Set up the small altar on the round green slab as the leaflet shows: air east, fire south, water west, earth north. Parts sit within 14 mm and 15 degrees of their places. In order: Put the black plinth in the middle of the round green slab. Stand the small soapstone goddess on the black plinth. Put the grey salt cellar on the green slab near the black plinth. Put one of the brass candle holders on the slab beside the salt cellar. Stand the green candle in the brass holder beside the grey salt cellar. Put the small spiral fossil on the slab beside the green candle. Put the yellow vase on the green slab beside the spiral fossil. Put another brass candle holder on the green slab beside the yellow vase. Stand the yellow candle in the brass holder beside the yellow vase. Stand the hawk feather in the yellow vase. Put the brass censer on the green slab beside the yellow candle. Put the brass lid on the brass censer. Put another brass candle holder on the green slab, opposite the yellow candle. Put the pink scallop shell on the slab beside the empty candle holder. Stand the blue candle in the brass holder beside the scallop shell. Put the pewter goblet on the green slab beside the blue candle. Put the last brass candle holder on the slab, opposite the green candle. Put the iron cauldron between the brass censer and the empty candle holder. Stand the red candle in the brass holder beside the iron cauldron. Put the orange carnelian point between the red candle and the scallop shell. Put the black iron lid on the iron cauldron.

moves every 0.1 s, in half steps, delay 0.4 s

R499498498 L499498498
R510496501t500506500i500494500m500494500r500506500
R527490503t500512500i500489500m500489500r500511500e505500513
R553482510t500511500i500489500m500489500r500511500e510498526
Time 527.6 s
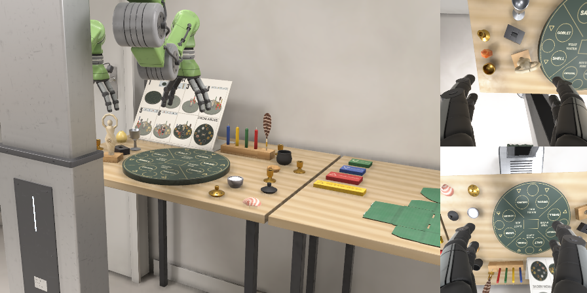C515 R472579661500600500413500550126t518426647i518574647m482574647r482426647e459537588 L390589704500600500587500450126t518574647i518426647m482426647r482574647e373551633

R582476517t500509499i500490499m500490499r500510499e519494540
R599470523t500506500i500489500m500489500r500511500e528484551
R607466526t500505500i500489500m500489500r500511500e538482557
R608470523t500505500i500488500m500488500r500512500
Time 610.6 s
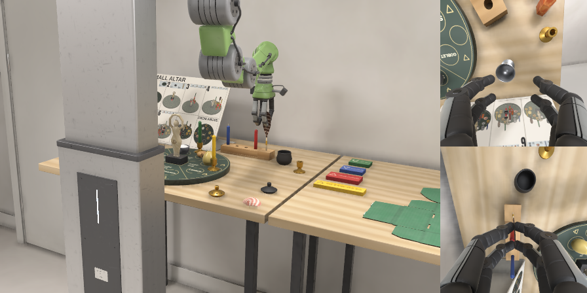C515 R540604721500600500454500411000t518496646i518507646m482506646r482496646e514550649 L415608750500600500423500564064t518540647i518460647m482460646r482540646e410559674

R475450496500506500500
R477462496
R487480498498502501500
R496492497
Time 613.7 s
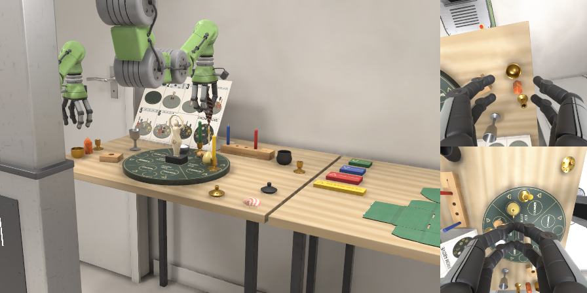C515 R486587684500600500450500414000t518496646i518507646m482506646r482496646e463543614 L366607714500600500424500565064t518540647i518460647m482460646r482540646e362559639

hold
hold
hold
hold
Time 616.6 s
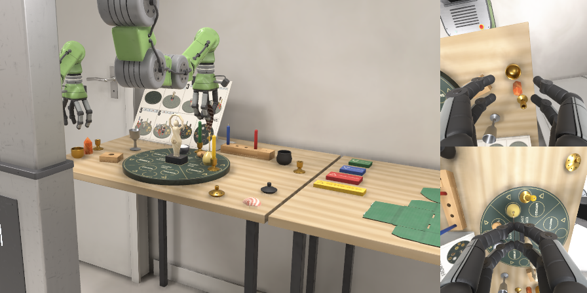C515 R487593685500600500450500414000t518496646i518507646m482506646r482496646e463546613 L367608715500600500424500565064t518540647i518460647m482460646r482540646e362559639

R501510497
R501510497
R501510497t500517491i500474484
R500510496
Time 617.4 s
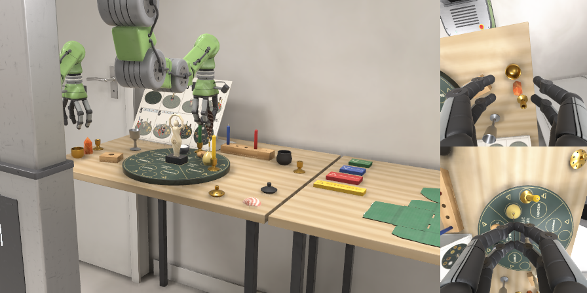C515 R487599685500600500450500414000t518496646i518507646m482506646r482496646e463549613 L367608715500600500424500565064t518540647i518460647m482460646r482540646e362559639

R501502497
hold
hold
hold
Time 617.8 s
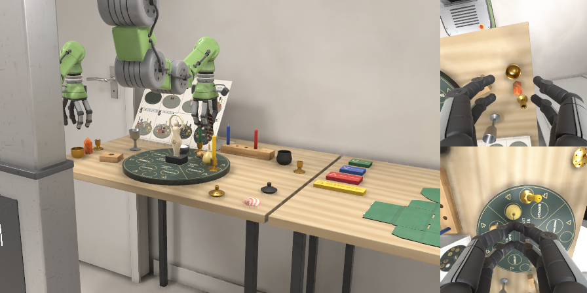C515 R487601685500600500450500414000t518496646i518507646m482506646r482496646e463550613 L367608715500600500424500565064t518540647i518460647m482460646r482540646e362559639

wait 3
R501500497
hold
hold
Rt500511495i500482491m500484492r500516492 L500524496t500496500i500504500m500504500r500496500
R501502497t500503499i500496498m500496498r500504498 L500554496t500495500i500505500m500505500r500495500
Rt500499500i500501500m500501500r500499500 L501588493502498499500t500495500i500505500m500505500r500495500
R499500498t500499500i500501500m500501500r500499500 L501606493t500495500i500505500m500505500r500495500
R499498498t500498500i500501500m500501500r500499500 L499594494t500495500i500505500m500505500r500495500
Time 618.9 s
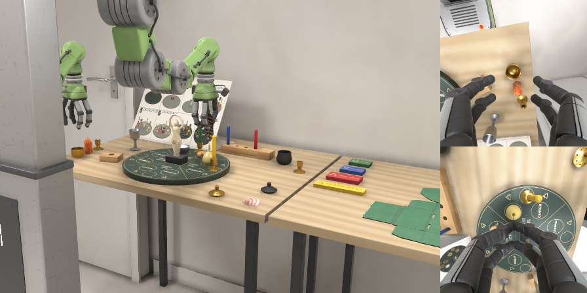C515 R487601685500600500450500414000t518496646i518507646m482506646r482496646e463550613 L367608715500600500424500565064t518540647i518460647m482460646r482540646e362559639

R501492497t500498500i500502500m500502500r500498500 L501566497t500495500i500505500m500505500r500495500
R501480497t500492500i500507500m500506500r500494500 L501532497t500495500i500505500m500505500r500495500
R501466497t500488500i500511500m500511500r500488500 Lt500495500i500505500m500505500r500495500
R500448496i500508500m500509500 Lt500495500i500505500m500505500r500495500
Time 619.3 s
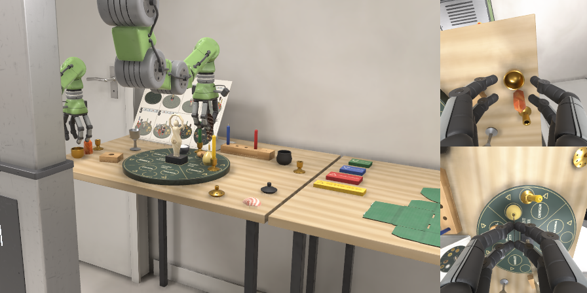C515 R487601685500600500450500414000t518494647i518509647m482508646r482494646e463550613 L367625714500600499423501564053t518535647i518465647m482465646r482535646e362565637

R500438496 Lt500495500i500505500m500505500r500495500
R501446497 Lt500495500i500505500m500504500r500495500
R502462499m500501500 Lt500495500i500505500m500505500r500495500
R501482497r500499500 Lt500501500i500502500m500499500r500501500
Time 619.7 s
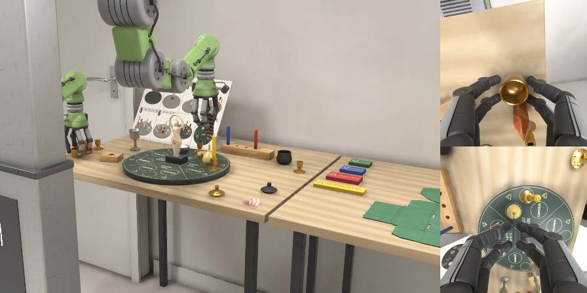C515 R487598685500600500450500414013t518486647i518515646m482513646r482488646e463548613 L367634714500600500423500564041t518528647i518471647m482471646r482529646e362568637

Lt500493498i500510497m500510497r500490497
Lt500486495i500520493m500520493r500480493
R499498498 Lt500480492i500526489m500527489r500473489
Lt500482493m500525490
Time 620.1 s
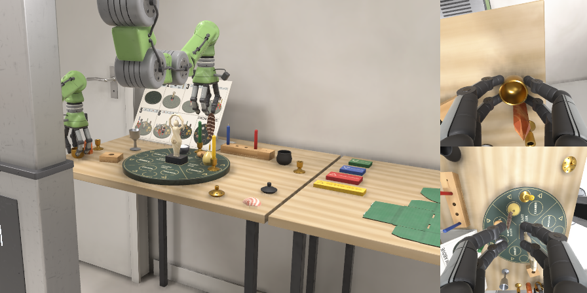C515 R487587685500600500450500414023t518481647i518519647m482519646r482481646e463543614 L367634714500600500423500564032t519523647i518476647m482475647r482525647e362568636

hold
hold
Lt499484494i500525490
hold
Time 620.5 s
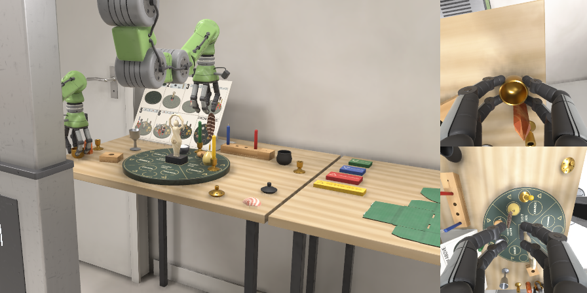C515 R487586685500600500450500414023t518481647i518519647m482519646r482481647e463542614 L367634714500600500423500564027t519521646i518478646m482477646r482523646e362568636

L500496500
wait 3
R504488482500506500500t500495499i500505500m500505500r500495500 L501474497
R506478462500516500500t500490499i500510500m500510500r500491500 L502452495
R513486429500534500500t500492500 L513438486
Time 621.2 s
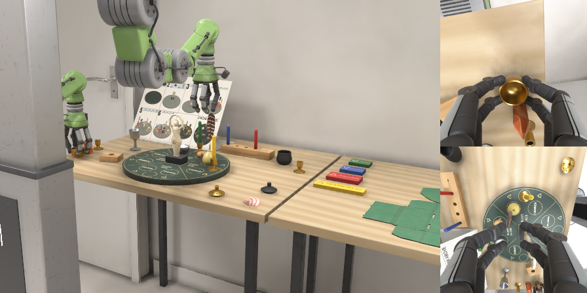C515 R487586685500600500450500414023t518481647i518519647m482519646r482481647e463542614 L367634714500600500423500564026t519520646i518478646m482478646r482522646e362568637

R518502396500548500500e491512418 L529436474e503492496
R521514378500556500500 L558440452500502500500
R522520375498558501500r500499500 L584448433500504500500
R523530377498560501500 L597458420498506501500
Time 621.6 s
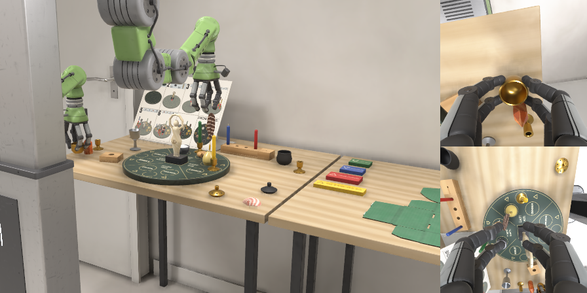C515 R488584681500600500443500418036t518473646i518525647m482525647r482475647e463542611 L367628714500600500423500564026t519520646i518478646m482478646r482522646e362567636

R522536380498558501500 L604462419497506499500
R520552388497554502500 L605468421497506499500
R519568398497550502500 L604470424497506499500
R516588413498544501500 L607472429
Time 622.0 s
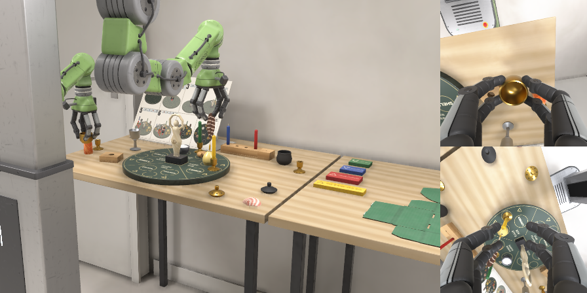C515 R492587656500600501415501447042t518471647i518529647m482529647r482472647e460548592 L380616703500600501424499566026t519520646i518478646m482478646r482522646e364565629

R511600430497534499500 L612470433499504498500
R507608450497522499500 L617470439499506498500
R504604470499514498500 L620470444497506499500
R501580486500508500500 L621470451496506497500
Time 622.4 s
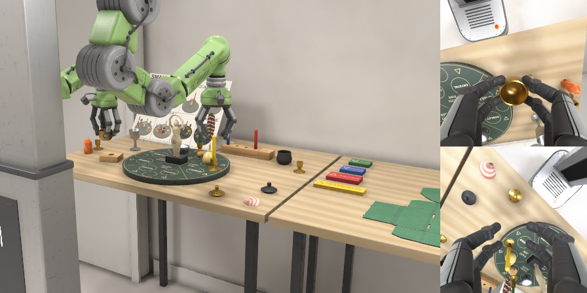C515 R497602631499600501401500487042t518471647i518529647m482529647r482471647e453561572 L405608685499600501427499569026t519520646i518478646m482478646r482522646e366560620

R499552494 L624468456498506497500
R498524497 L625468465499506498500
L625472469499506498500
L629478472
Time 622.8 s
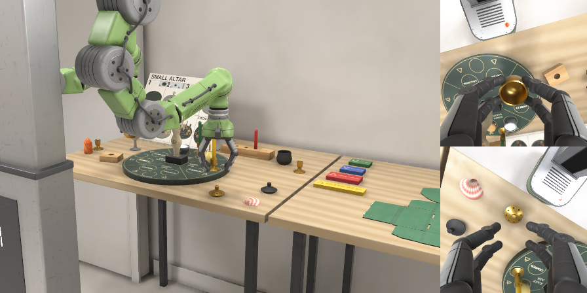C515 R498623624499600500400499499042t518471647i518529647m482529647r482471647e450571566 L430602674499600501430499572026t519520646i518478646m482478646r482522646e374555623

L629488472501504497500
L619514475501506497500
L603544479i501525489m501524491r501475490
L567580485i501525489m501524491r501475490
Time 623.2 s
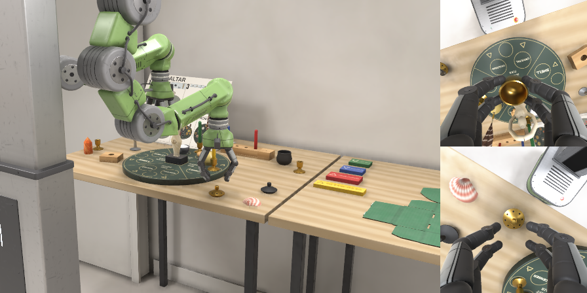C515 R498626624499600500400499499042t518471647i518529647m482529647r482471647e449572565 L457597667499600500433499574026t519520646i518478646m482478646r482522646e392548629

L532606491500502496500i501525490m501524491r501475490
L507610496i501525490m501524491r501475490
R496498500 L500596500i501525490m501524491r501475490
L497568499i501525490m501524491r501475490e500530500
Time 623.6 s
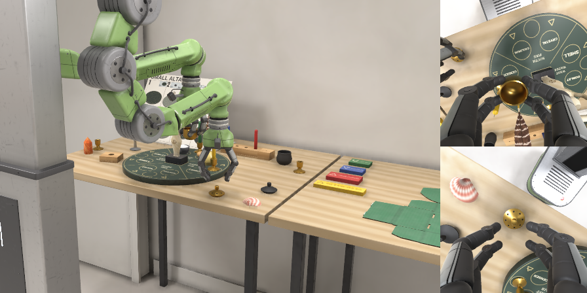C515 R498626624499600500400499499042t518471647i518529647m482529647r482471647e449572565 L477603663498600500435499576026t519521646i518479646m482478646r482522646e406545632

Re497480499 L497540499i501525490m501524491r501475490
Re499476498 L497516499i501525490m501524491r501475490e498512501
Li501525490m501524491r501475490
L497500499i501525490m501524491r501475490
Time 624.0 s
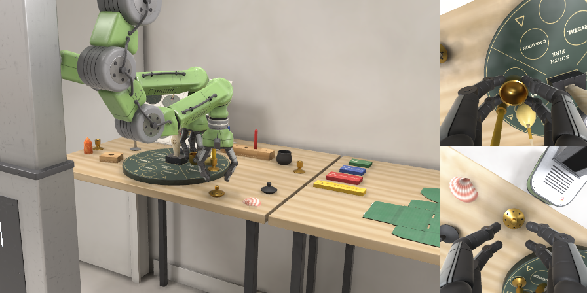C515 R498626624499600500400499499042t518471647i518529647m482529647r482471647e449572565 L480625663499600499436500576026t519521646i518479646m482478646r482522646e410551632

Li502525490m502524491r502475490
Li502525490m502524491r502475490
Li502525490m502524491r502475490
L496498500i502525490m502524491r502475490
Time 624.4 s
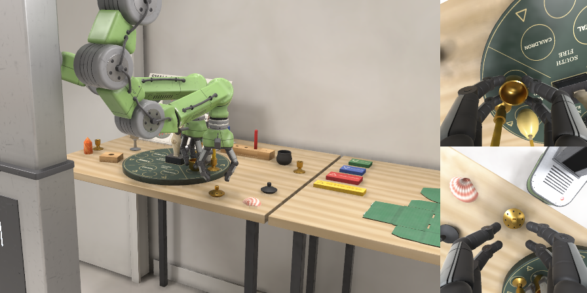C515 R498626624499600500400499499042t518471647i518529647m482529647r482471647e449569565 L480628663500600500435500576026t519521646i518479646m482478646r482522646e410554632

R496498500 Li502525490m502524491r502475490
L496498500i502525490m502524491r502475490
Li502525490m502524491r502475490
Li502525490m502524491r502475490
R498498501 Li502525490m502524491r502475490
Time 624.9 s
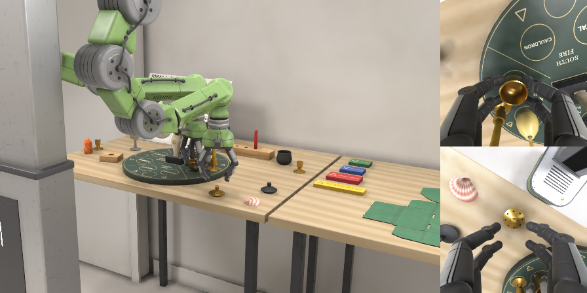C515 R498626624499600500400499499042t518471647i518529647m482529647r482471647e449569565 L480629663500600500435500576026t519521646i518479646m482478646r482522646e409554632

R497506499t500506500i500494500m500495500r500506500 L497500499t499492497i501513496m501513496r501487496
R495520498t500512500i500489500m500489500r500511500 Lt500501500i500501500m500501500r500499500
R495528498t500513500i500488500m500488500r500512500 Li500499500m500499500r500501500
R496530500t500512500i500488500m500488500r500512500 Lt500501500i500499500m500499500r500501500
R497522499t500506500i500495500m500495500r500505500 L497498499t500501500i500498500m500499500r500501500
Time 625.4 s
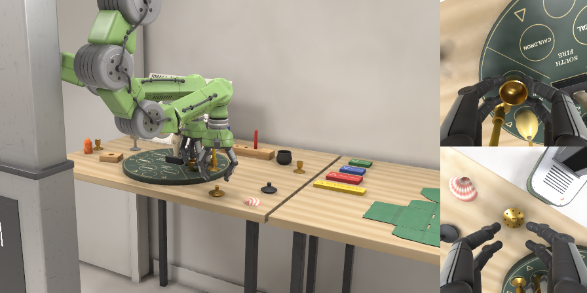C515 R498627624499600500400499499039t518473647i518528647m482528647r482472647e449569565 L479629663500600500435500576026t519521646i518478646m482477646r482523646e409554632

R497510499501500497500t500504500i500495500m500495500r500505500 L497494499t500502500i500498500m500498500r500502500
Rt500504498i500495498m500495498r500505498 L497488499t500510500i500491500m500491500r500509500
R497498499t500510495i500485494m500486494r500514494 L497478499t499512500i500490500m500488500r500511500
Rt500515493i500479490m500480491r500520490 L497472499t499508500m500492500r500507500
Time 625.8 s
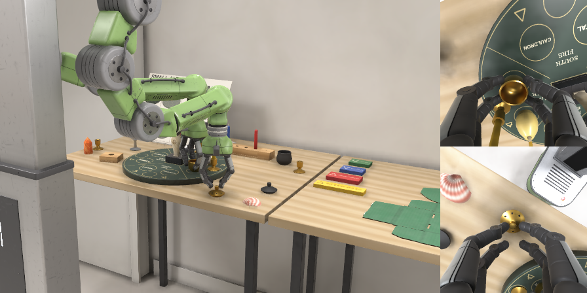C515 R498632624499600500400499499013t518487647i518516647m482516647r482485647e449571565 L479629663500600500435500576031t519523646i518476646m482475646r482525646e409554632

Rt500513494i500481491m500486493r500514493 L497472499m500497500
Rm500489495r500511495 L497480499
Rt500512495i500482493m500491496r500510496
Rt500511495i500483493r500509496
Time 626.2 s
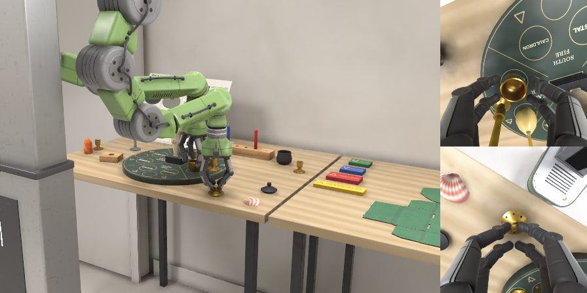C515 R498633624500600500400500499007t518490646i518513646m482506643r482495643e448571564 L479625663500600500436500576051t519534646i518467647m482465646r482534646e409554632

Ri500484493m500492496
Rt500510496i500485494m500493497r500508497
R497490499t500514493i500479490m500487493r500514493 L491492496500496500500t500504500i500496500m500497500r500504500
R497474499t500517491i500475487m500483491r500517490 L478482489500486500500
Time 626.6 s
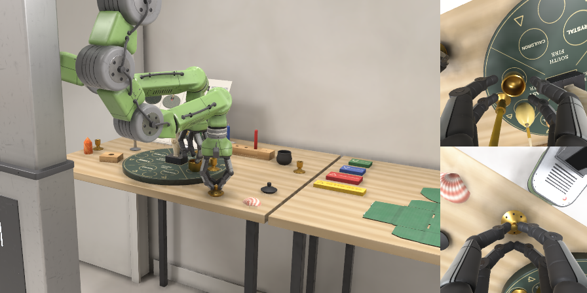C515 R498633624500600500400500499007t518490646i518513646m482506643r482495644e448571564 L479623663500600500435500576053t518534646i518466647m482465646r482535646e409553632

R487462505500496500500t500518491i500474487m500482491r500518490 L456476488500478500500i500497500r500503500
R468458516500488500500 L436476492500474500500
R442462532500478500500 L419482511500480500500
R420466549500468500500 L405488539
R414470567498460501500 L399496566499500503500
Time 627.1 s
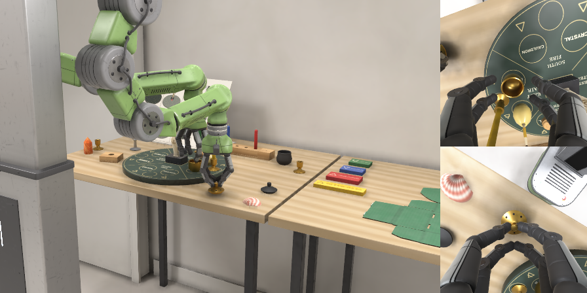C515 R498630624500600500400500499007t518490646i518513646m482506643r482495643e448571564 L477620662500600500431500572059t518538646i518463647m482463646r482537646e407553631

R423470584498454501500 L399502577499506503500
R448470600501452502500 L404504583501510502500
R475472610501454502500 L407506584501512502500
R496472608501458502500 L408506586501512502500
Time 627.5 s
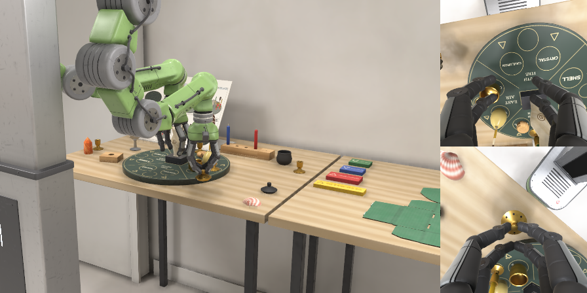C515 R482621634501600500403501477007t518490646i518513646m482506644r482495643e448568566 L457617669501600500423500564060t518538646i518462647m482462646r482538646e390558629

R505476596503464501500 L410506585501510502500
R508488571503474501500 L413506586501508502500
R505502538502484499500 L413506586501506502500
R503508514 L415506586501506502500
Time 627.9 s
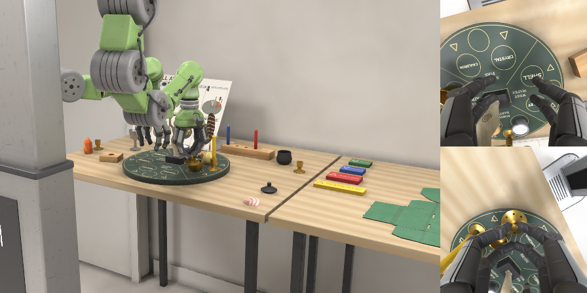C515 R475616654500600499414500449007t518490646i518513646m482506644r482495643e451565579 L439618684500600500428500569060t518538646i518462647m482462646r482538646e384559631

L416504588503504501500
L416506591503504501500
L417508590
L417508590503502501500
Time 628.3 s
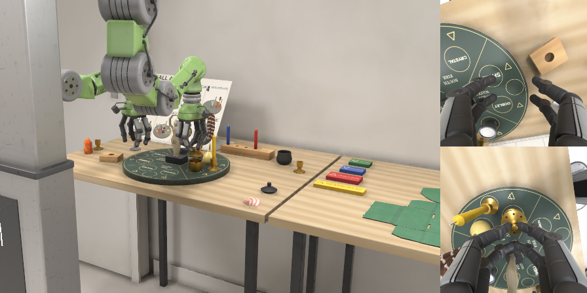C515 R477615667500600499424500436007t518490646i518513646m482506644r482495643e455561593 L421620703500600499432501573060t518538646i518462647m482462646r482538646e379560637

L418506592503502501500
R499500498 L420506591503502501500e481480573
Re502494503 L424504586503502501500e481476573
L438504569e482474563
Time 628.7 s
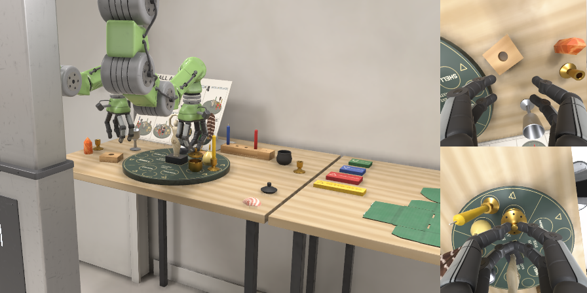C515 R477616667500600500424500436007t518490646i518513646m482506644r482495643e455562593 L403622722500600499434501575060t518538646i518462647m482462646r482538646e376559649

L457500549
L475500525
L491496509
hold
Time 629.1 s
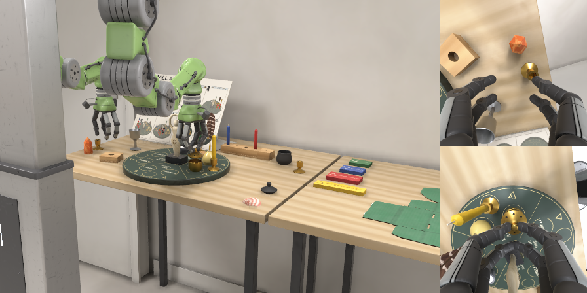C515 R477616667501600500424500436007t518490646i518513646m482506644r482495643e455562593 L387623741500600499435501576060t518538646i518462647m482462646r482538646e372554664

hold
hold
hold
R503500496 L503498496
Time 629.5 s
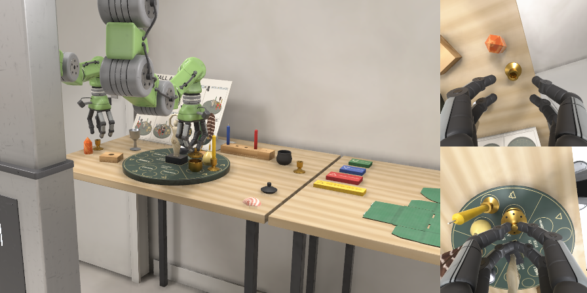C515 R477616667501600500424500436007t518490646i518513646m482506644r482495643e455561593 L382624746500600500435500576060t518538646i518462647m482462646r482538646e370551670

L504498495
hold
hold
hold
R501500497
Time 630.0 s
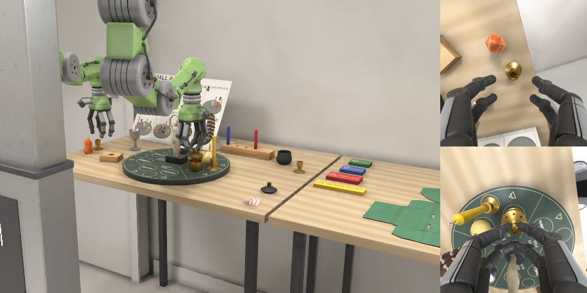C515 R477616667501600500424500436007t518490646i518513646m482506644r482495643e455561593 L382624746500600500435500576060t518538646i518462647m482462646r482538646e370551670

R500506496
R502510495
R503510496
R501508497
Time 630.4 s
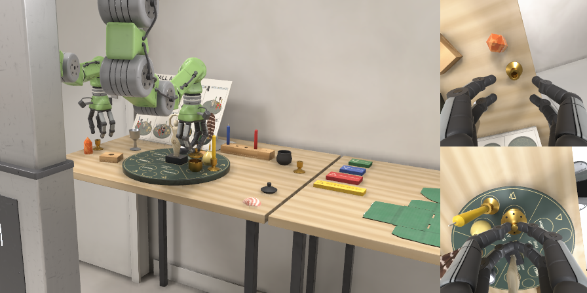C515 R477616667501600500424500436007t518490646i518513646m482506644r482495643e455561593 L383624746500600500435500576060t518538646i518462647m482462646r482538646e370551670

R501510497
R501510497
R501510497
R499510498
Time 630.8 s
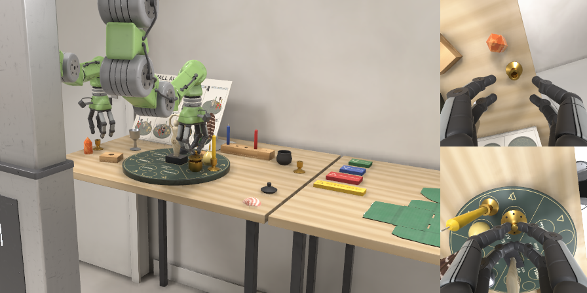C515 R477618667500600500424500436007t518490646i518513646m482506644r482495643e455562592 L383624746500600500435500576060t518538646i518462647m482462646r482538646e370551670

R501510497
R501498497
hold
hold
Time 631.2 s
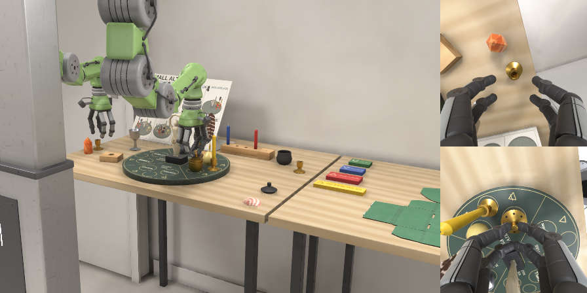C515 R477620667501600500423501436007t518490646i518513646m482506644r482495643e455563593 L382624746500600500435500576060t518538646i518462647m482462646r482538646e370551670

hold
R500498496
hold
Rt500517492i500474486
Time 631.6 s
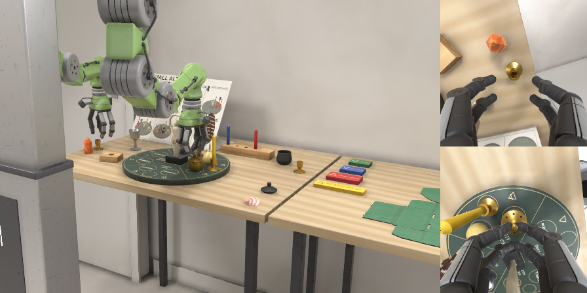C515 R477620667501600500424500436007t518490646i518513646m482506644r482495643e455563593 L383624746500600500435500576060t518538646i518462647m482462646r482538646e370551670

R501492497
R501484497
R501478497501500502500
R501478497
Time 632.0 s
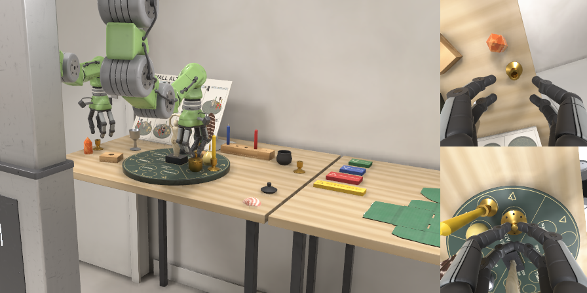C515 R477620667501600500424500436007t518490646i518513646m482506644r482495643e455563592 L383624746500600500435500576060t518538646i518462647m482462646r482538646e370551670

R501484497
hold
hold
hold
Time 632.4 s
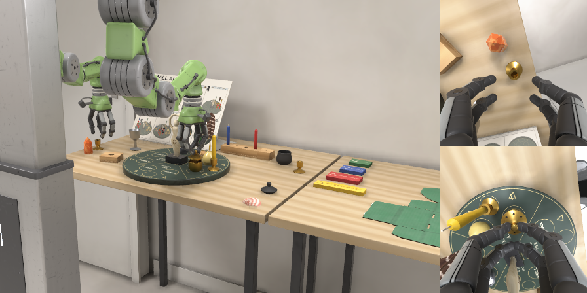C515 R477617667500600501424500436007t518490646i518513646m482506644r482495643e455562592 L383624746500600500435500576060t518538646i518462647m482462646r482538646e370551670

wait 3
R500500496
R501504497
R499508498
R499510498
R499510498
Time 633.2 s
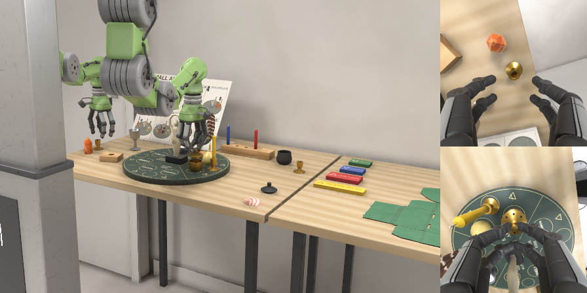C515 R477616667500600500424500436007t518490646i518513646m482506644r482495643e455562593 L383624746500600500435500576060t518538646i518462647m482462646r482538646e370551670

R501510497500498500500
R501510497
R501510497
R501510497
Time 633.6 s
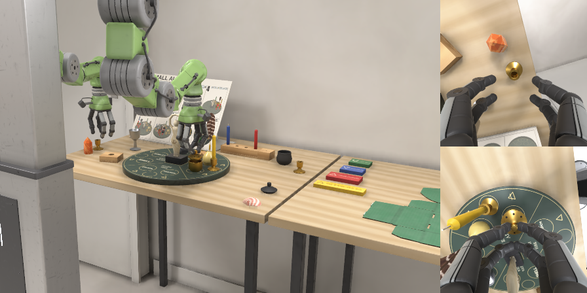C515 R477618667500600500423500436007t518490646i518513646m482506644r482495643e455562592 L383624746500600500435500576060t518538646i518462647m482462646r482538646e370551670

R501510497
hold
hold
R501502497t500513494i500480490m500487493r500513493 L523490487
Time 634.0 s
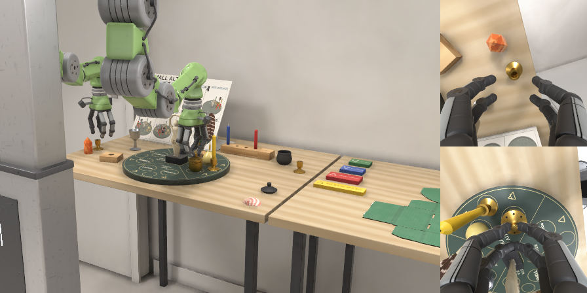C515 R477620667500600500424500435007t518490646i518513646m482506644r482495643e455563593 L383624746500600500435500576060t518538646i518462647m482462646r482538646e370551670

R501504497t500504498i500493497m500495498r500505498 L545484477
Rt500499500i500501500m500501500r500499500 L552486471500502500500
R501502497t500499500i500501500m500501500r500499500 L545492475
R501498497t500498500i500501500m500502500r500499500 L528496484
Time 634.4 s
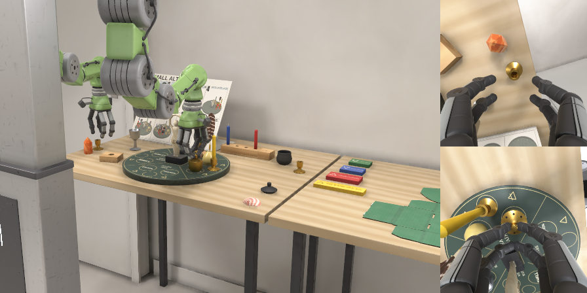C515 R477621667500600500424500435007t518490646i518513646m482506644r482495643e455563592 L383624746500600500435500576060t518538646i518462647m482462646r482538646e370551670

R499492498t500498500i500502500m500502500r500498500 L510498494
R499474498t500494500i500505500m500506500r500494500
R499456494t500490500i500509500m500512501r500487501
R495448480500490500500i500507500m500512502r500488502
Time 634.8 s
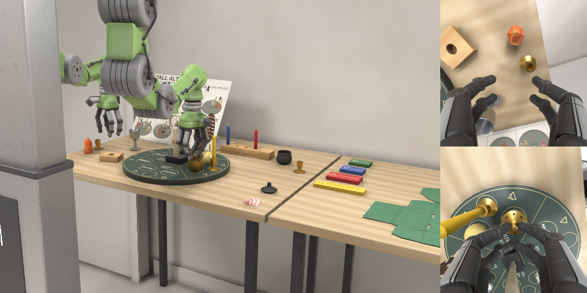C515 R477621667500600500424500435011t518488646i518515646m482508644r482493644e455563593 L393622741500600500436500577060t518538646i518462647m482462646r482538646e374552666

R496452461500480500500i500503500r500491502
R503468443500468500500m500505501r500495501
R517488433500458500500m500502501r500497501
R546508426499446498500
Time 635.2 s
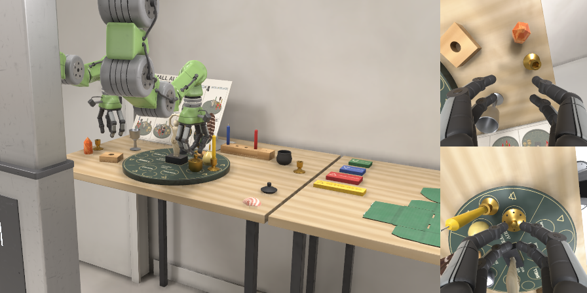C515 R477617667500600500424500435022t518482646i518519646m482513644r482487644e455562592 L393622741500600500436500577060t518538646i518462647m482462646r482538646e374552666

R574522424499438498500
R593532425499434498500
R600536428499434498500
R600538426499432498500
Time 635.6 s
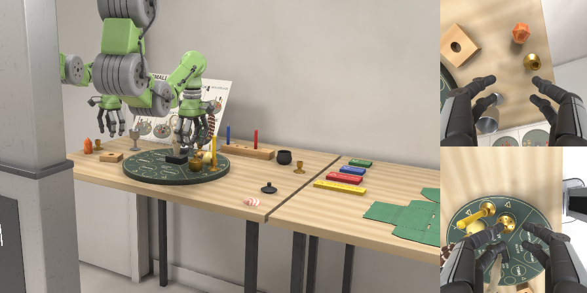C515 R478610656500600501440501420030t518477646i518523646m482522646r482478646e453560583 L393622741500600500436500577060t518538646i518462647m482462646r482538646e374552666

R598536422499432498500 L501498497
R593532416499434498500
R587526410500434496500
R579522403500432496500m500501500
